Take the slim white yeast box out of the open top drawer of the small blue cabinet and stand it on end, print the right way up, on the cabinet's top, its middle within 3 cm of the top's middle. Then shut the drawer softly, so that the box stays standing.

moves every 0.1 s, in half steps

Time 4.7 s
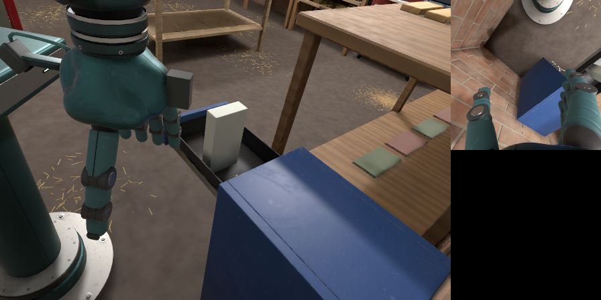C540 R480561308500600500514500599126t500424645i535574647m512574647r488574647l465574647

hold
R503502513500498498500t500503500i500496500m500496500r500496500l500496500
R509508531501496496500t500507500i500493500m500493500r500493500l500493500
R517514559501490494500t500510500i500491500m500491500r500491500l500491500
R523522585502484490500t500510499i500490499m500490499r500490499l500490499
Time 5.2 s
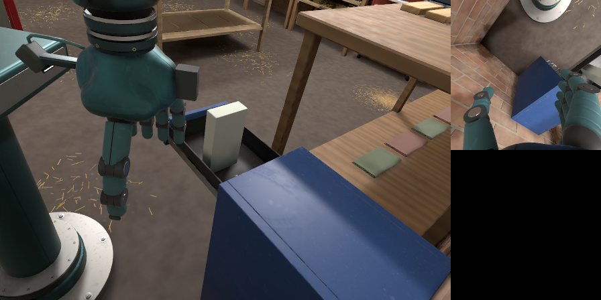C540 R483563316503600501510499600114t500432645i535565647m512565647r488565647l465565647

R527524605503476486500t500509499i500490499m500490499r500490499l500490499
R530526612504472482500t500508500i500490500m500490500r500490500l500490500
R531526616507468479500t500507499i500490500m500490500r500490500l500490500
R529528613507468477500t500507499i500489500m500489500r500489500l500489500
R530528612507466477500t500507499i500489500m500489500r500489500l500489500
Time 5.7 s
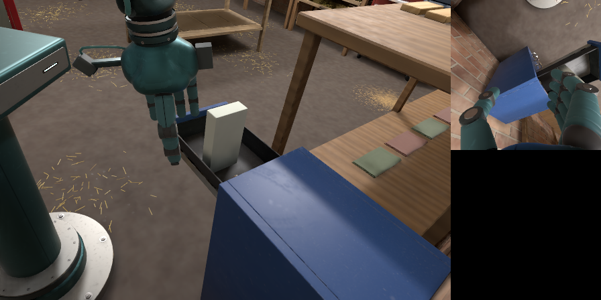C540 R490569344518598507485496599088t500442645i535548646m512548646r488548646l465548646

R531528608505466477500t500508500i500495500m500495500r500495500l500495500
R530526610505464477500t500509500i500496500m500496500r500496500l500496500
R530526612507464477500t500510500
R530528612507466479500t500505500i500496500m500496500r500496500l500496500
R532528612507468479500t500500499i500499500m500499500r500499500l500499500
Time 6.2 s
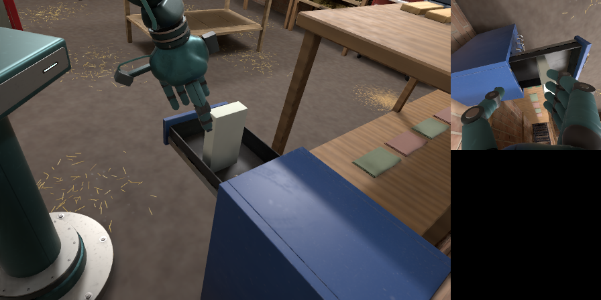C540 R498576371532593519456497590073t500451645i535542646m512542646r488542646l465542646

R532526610506472481500t500502500
R531526608506474483500t500503500i500499500m500499500r500499500l500499500
R526524592503480486500t500511500i500496500m500496500r500496500l500496500
R519518568502488490500t500502500i500501500m500501500r500501500l500501500
R511510540501494494500t500501500
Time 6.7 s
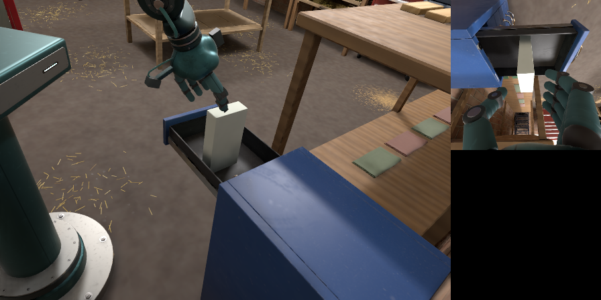C540 R504581394538588528441500581067t500456644i535541647m512541647r488541647l465541647

hold
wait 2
R500500500
Rt500501500i500499500m500499500r500499500l500499500
R504508501t500504500i500496500m500496500r500496500l500496500
R511522505t500505500i500495500m500495500r500495500l500495500
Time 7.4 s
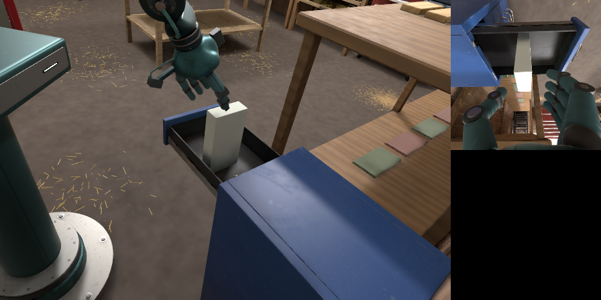C540 R504582395539588528441500580068t500456644i535542646m512542646r488542646l465542646

R520542511t500505500i500495500m500495500r500495500l500495500
R529560517t500505500i500495500m500495500r500495500l500495500
R532572520t500505500i500495500m500495500r500495500l500495500
R532574522t500505500i500495500m500495500r500495500l500495500
R528564521t500505500i500495500m500495500r500495500l500495500
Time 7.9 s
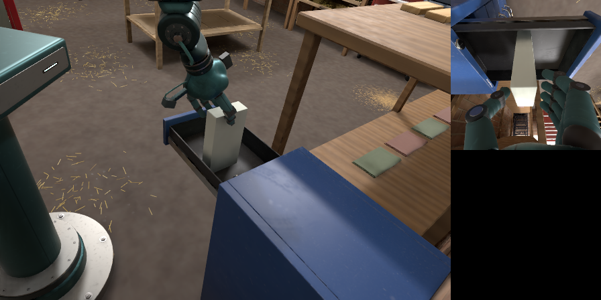C540 R511596399539588528440500580054t500462645i535534647m512534647r488534647l465534647

R521548515t500505500i500495500m500495500r500495500l500495500
R512530509t500505500i500495500m500495500r500495500l500495500
R505512503500500500500t500505500i500495500m500495500r500495500l500495500
Rt500505500i500495500m500495500r500495500l500495500
Rt500505500i500495500m500495500r500495500l500495500
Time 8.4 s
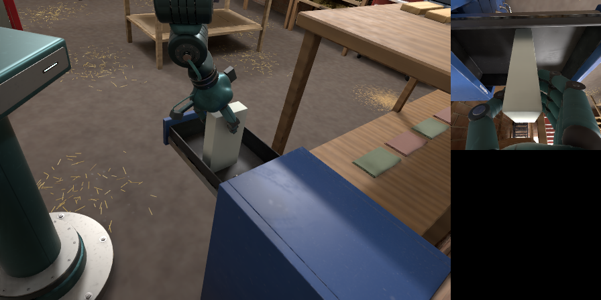C540 R514603401538588528440500580041t500468645i535527647m512527647r488527647l465527647

Rt500506500i500495500m500495500r500495500l500495500
Rt500501500i500495500m500495500r500495500l500495500
Rt500502499i500499500m500499500r500499500l500499500
Rt500506498
Rt500511497i500498499m500498499r500498499l500498499
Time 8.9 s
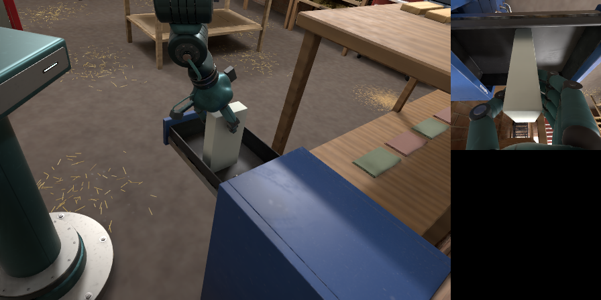C540 R514603401539588528440500580037t500469645i535524647m512524647r488525647l465525647

R500496500t500513497i500497499m500496499r500496499l500496499
R498478500i500496499
R500454500i500495499
R500424498m500495499r500495499l500495499
R503404495
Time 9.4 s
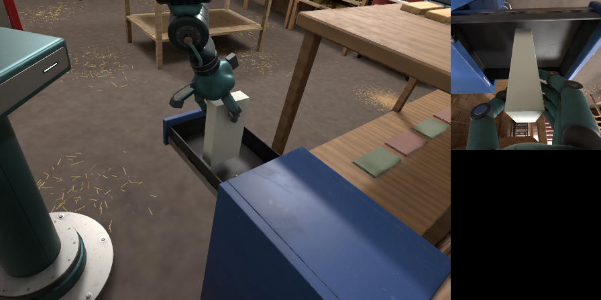C540 R514593401539588528440500580035t500471644i535524647m512524647r488524647l465524647

R511390486
R524394475
R541404454
R553424438
R565446425
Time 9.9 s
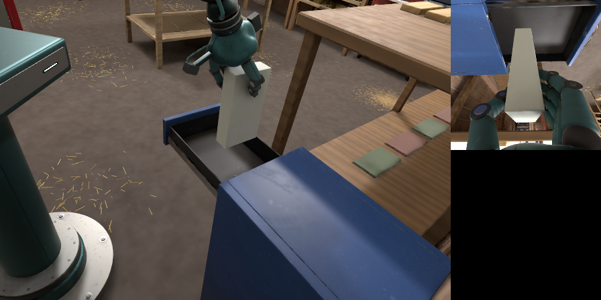C540 R523570391538588528440500580035t500471644i535524647m512524647r488524647l465524647

R572464418
R575482413
R576492411
R575500413
R578500411
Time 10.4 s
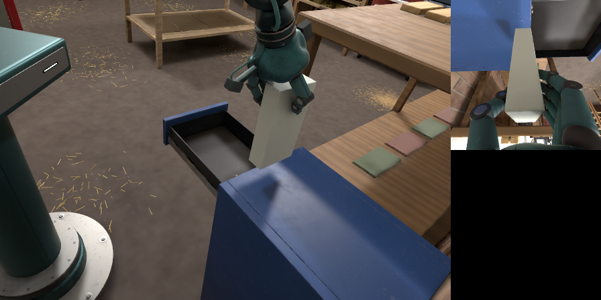C540 R541567370538588529440500580035t500471644i535524647m512524647r488524647l465524647

R575500413
R576498409
R575500413
R575504413
R570514418
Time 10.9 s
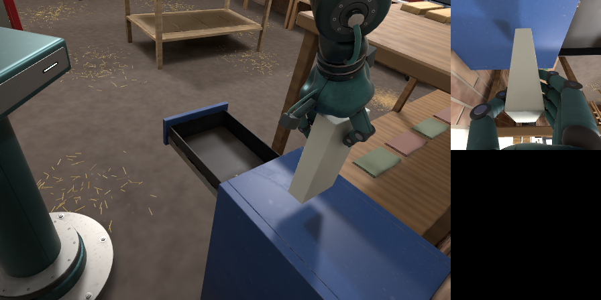C540 R560567348538588528440500580035t500471644i535524647m512524647r488524647l465524647

R565522425
R547530445
R530528466
R512516484
hold
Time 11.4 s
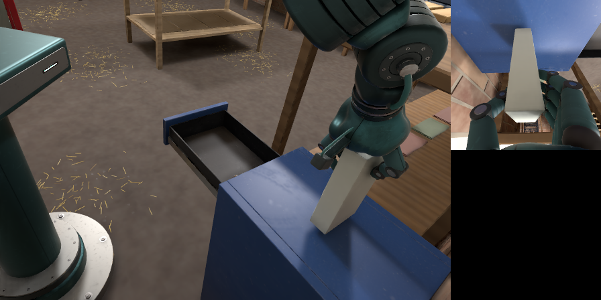C540 R569573338538588529440500580035t500471644i535524647m512524647r488524647l465524647

hold
hold
hold
R502500500
R502508498502500500500
R502516498502500502500
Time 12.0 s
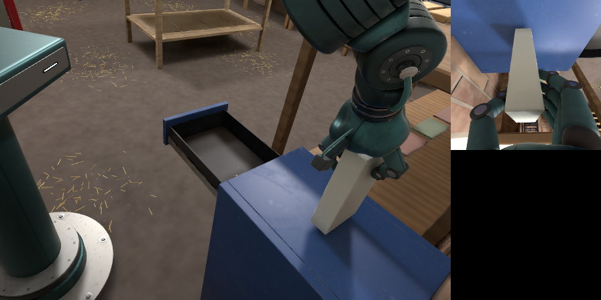C540 R569574338538588529440499580035t500471644i535524647m512524647r488524647l465524647

R503518497502500502500
R502516498502500502500
R500512498
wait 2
Rt500508498i500497499m500496499r500496499l500496499
R502500500t500503500i500499500m500499500r500499500l500499500
Rt500499500i500501500m500501500r500501500l500501500
hold
Rt500499500i500501500m500501500r500501500l500501500
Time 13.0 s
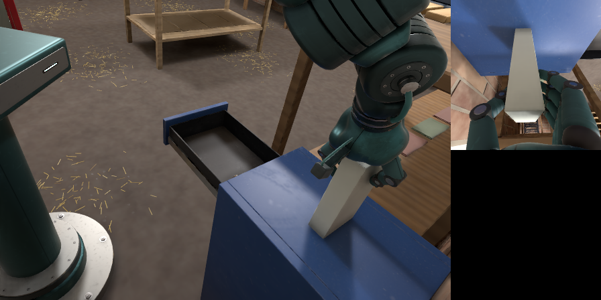C540 R570577338537588530440498580038t500469645i535526647m512526647r488526647l465526647

R500500500t500499500i500501500m500501500r500501500l500501500
Rt500497500i500503500m500503500r500503500l500503500
Rt500493500i500508500m500508500r500508500l500508500
R493486494t500490500i500511500m500511500r500511500l500511500
R486468489t500488500i500512500m500512500r500512500l500512500
R476438480t500488500i500512500m500512500r500512500l500512500
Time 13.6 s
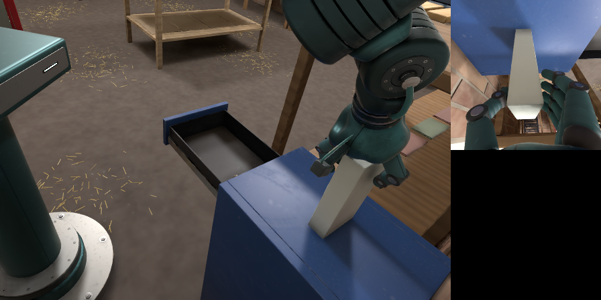C540 R569574337537588530440498580057t500461645i535536647m512536647r488536647l465536647

R467420474t500487500i500511500m500511500r500511500l500511500
R458404468t500487500i500511500m500511500r500511500l500511500
R456404469t500486499i500511499m500511499r500511499l500511499
R451418489t500486499i500512499m500512499r500512499l500512499
R445446514500500502500t500487500i500512500m500512500r500512500l500512500
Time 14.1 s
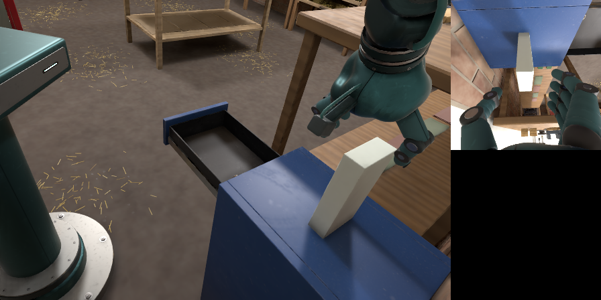C540 R559553330537588529441498580090t500445644i535553647m512553647r488553647l465553647

R441484550496500501500t500487500i500512500m500512500r500512500l500512500
R438512574491500502500t500486500i500511500m500511500r500511500l500511500
R440534593489500504500t500486500i500511500m500511500r500511500l500511500
R443542596489502504500t500490500i500510500m500510500r500510500l500510500
R445546596487502503500
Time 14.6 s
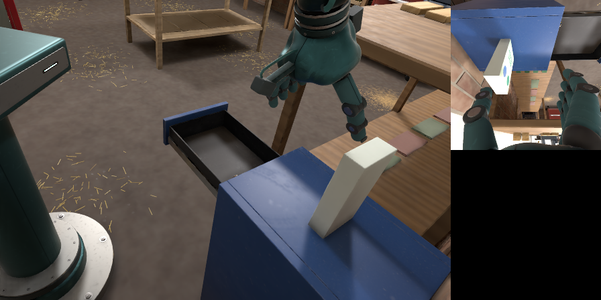C540 R544556348536590524441503581126t500426645i535572647m512572647r488572647l465572647

R445546596485502503500i500502500m500502500r500502500l500502500
R445546596483502504500
R445546596483504504500
R445548596483504504500
R447548597483504504500
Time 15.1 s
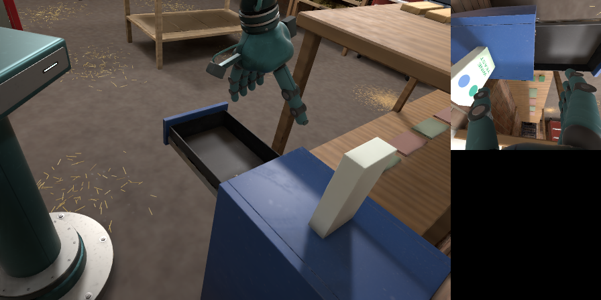C540 R530567371535593510443512581126t500424645i535574647m512574647r488574647l465574647

R447546599481502504500
R447548599481502504500
R446546594481502504500
R445548596483504504500
R445548598481504504500
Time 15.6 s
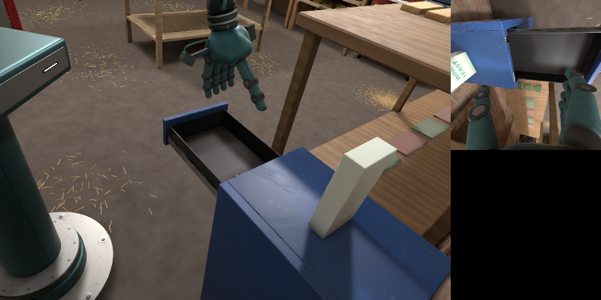C540 R517579394532595494444524580126t500424645i535574647m512574647r488574647l465574647

R447548597481504504500
R447548599481502504500
R447548595483502504500
R445548598483502504500
R445546596485502503500
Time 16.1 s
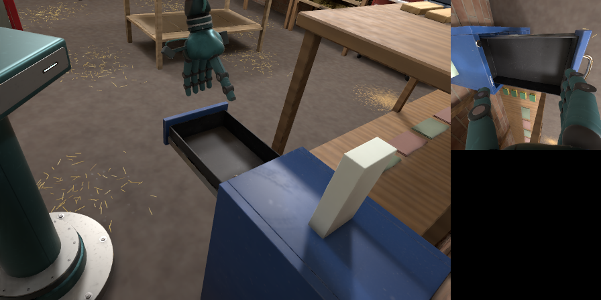C540 R503591417529593479446534577126t500424645i535574647m512574647r488574647l465574647

R445548596485502503500
R445550596487502503500
R447550597487502503500
R447550597489502502500
R448552593491502502500
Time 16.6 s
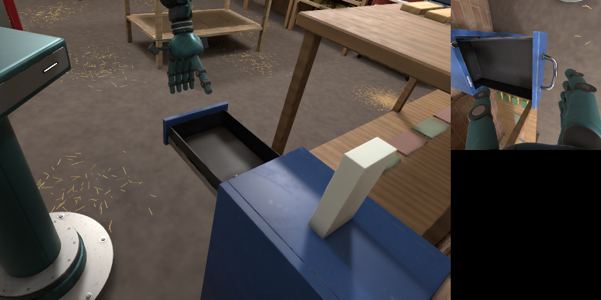C540 R490603441527591468446542573126t500424645i535574647m512574647r488574647l465574647

R449556589494502501500
R452566585
R455576578
R471586555
R485590529
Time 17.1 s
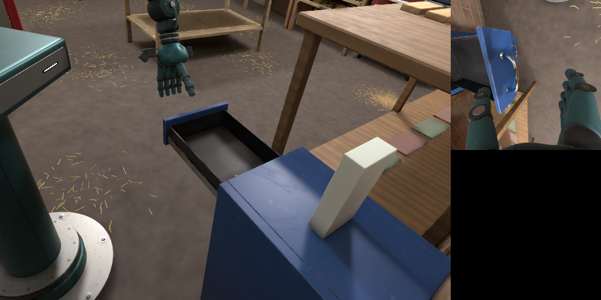C540 R479620460526590465447544572126t500424645i535574647m512574647r488574647l465574647

R501580504
R506560493
R506532491
R503512497
hold
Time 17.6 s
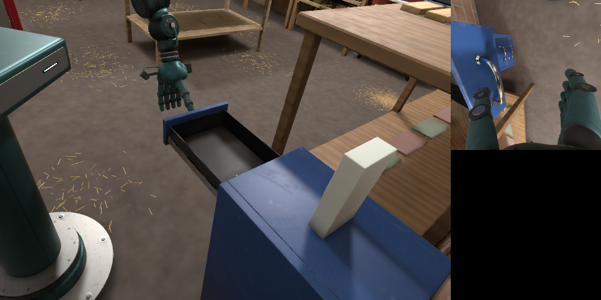C540 R479632460526590465447544572126t500424645i535574647m512574647r488574647l465574647

hold
hold
R507500487
R518500475
R527500461
R533500454
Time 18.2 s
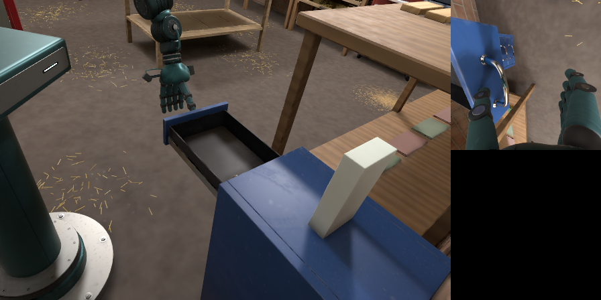C540 R482632457526590465447543572126t500425645i535574647m512574647r488574647l465574647

R545500437
R557502421t500498499
R564502410
R567500407t500497498
R567500405
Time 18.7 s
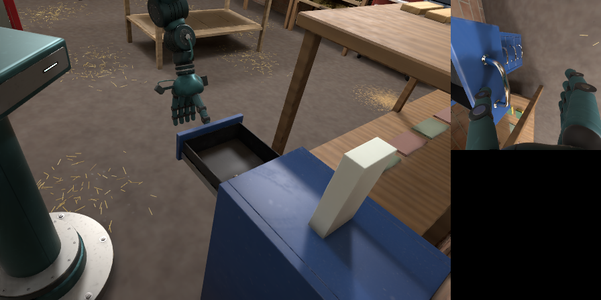C540 R495632439526590465446544572126t500426645i535574647m512574647r488574647l465574647

R569500405t500496498
R569502405
R569502405t500495498
R566500410
R560500417t500495498
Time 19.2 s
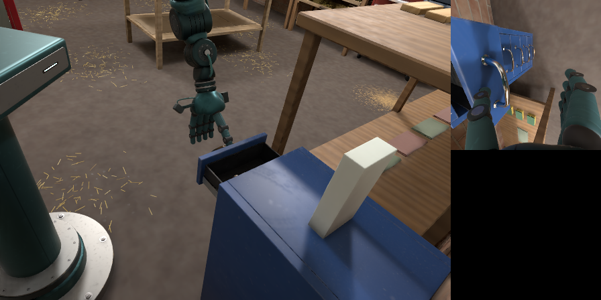C540 R512632417526590465447544572126t500425645i535574647m512574647r488574647l465574647

R552500428
R545500437t500495497
R539498447500500500500
R530498458
R524500469
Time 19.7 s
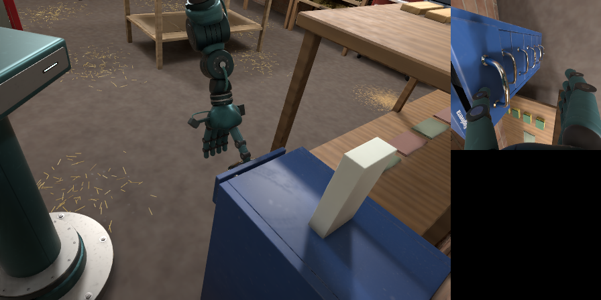C540 R522632402526590465446543572126t500424644i535574647m512574647r488574647l465574647

R518500475
R515500481
R512500482
R514500483
R515500481
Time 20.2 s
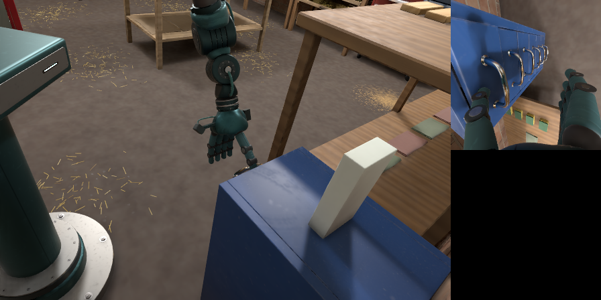C540 R526632397526590465446544572126t500423644i535574647m512574647r488574647l465574647

R514498483t500497499
R510500484t500501501
R506500491t500503502
hold
R503502497
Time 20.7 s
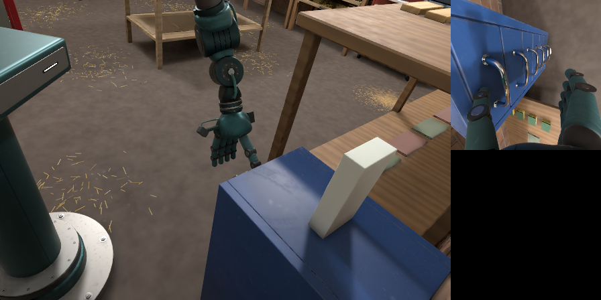C540 R528632395526590465447544572126t500424645i535574647m512574647r488574647l465574647

hold
hold
R494492507
R486480517t500498499
R476464533
R467454544
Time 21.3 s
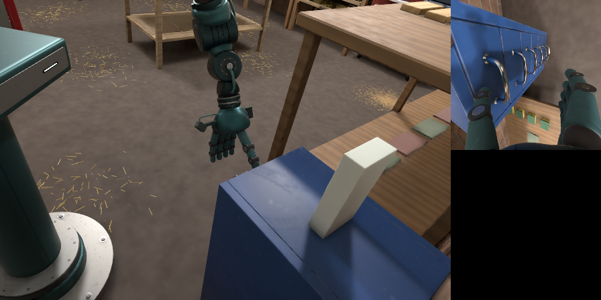C540 R526629397526590465447544572126t500424645i535574647m512574647r488574647l465574647

R464448551
R465450547
R473460539
R482472527
R491486514
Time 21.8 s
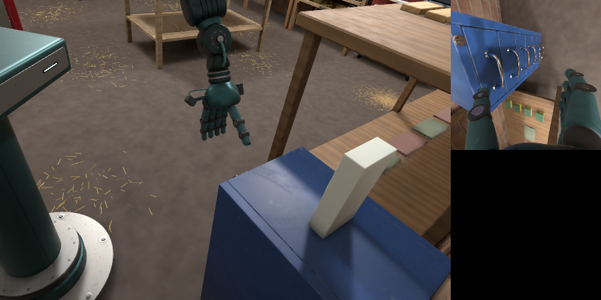C540 R518618408526590465446544572126t500424644i535574647m512574647r488574647l465574647

hold
hold
hold
hold
hold
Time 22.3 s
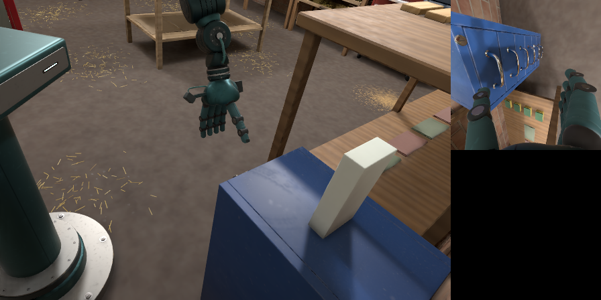C540 R518617408526590465446544572126t500424644i535574647m512574647r488574647l465574647

hold
hold
hold
hold
hold
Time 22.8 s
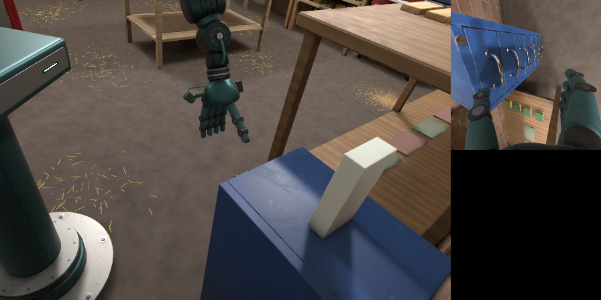C540 R518617408526590465446543572126t500424644i535574647m512574647r488574647l465574647

done
